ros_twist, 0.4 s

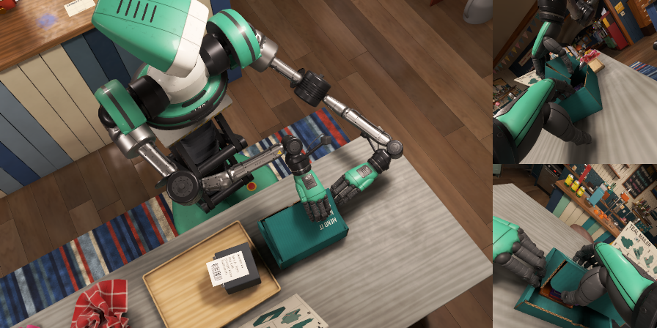R 548 111 992, 20 -4 -98, 96 -20 21, 65, tips 15 7 124, 21 87 125, 4 87 125, -12 87 122, -27 89 109. L 539 212 919, -3 -56 -83, 5 83 -56, 88, tips 15 5 124, 21 -98 125, 4 -99 125, -12 -99 122, -27 -97 106. Base. Camera 926 -293 2395, -40 20 -89, 60 79 -9

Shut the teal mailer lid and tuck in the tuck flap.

right_twist: {linear: {x: -0.023, y: 0.004, z: -0.042}, angular: {x: -0.06, y: -0.32, z: 0.00}}
right_gripper: {position: 0.051}
right_thumb: {thumb_x: 0.000, thumb_y: 0.000, thumb_z: 0.000}
right_index: {index_x: 0.000, index_y: 0.000, index_z: 0.000}
right_middle: {middle_x: 0.000, middle_y: 0.000, middle_z: 0.000}
right_ring: {ring_x: 0.000, ring_y: 0.000, ring_z: 0.000}
right_little: {little_x: 0.000, little_y: 0.000, little_z: 0.000}
left_twist: {linear: {x: 0.000, y: 0.000, z: 0.000}, angular: {x: 0.00, y: 0.00, z: 0.00}}
left_gripper: {position: 0.074}
left_thumb: {thumb_x: 0.000, thumb_y: 0.000, thumb_z: 0.000}
left_index: {index_x: 0.000, index_y: 0.000, index_z: 0.000}
left_middle: {middle_x: 0.000, middle_y: 0.000, middle_z: 0.000}
left_ring: {ring_x: 0.000, ring_y: 0.000, ring_z: 0.000}
left_little: {little_x: 0.000, little_y: 0.000, little_z: 0.000}
cmd_vel: {linear: {x: 0.000, y: 0.000}, angular: {z: 0.000}}
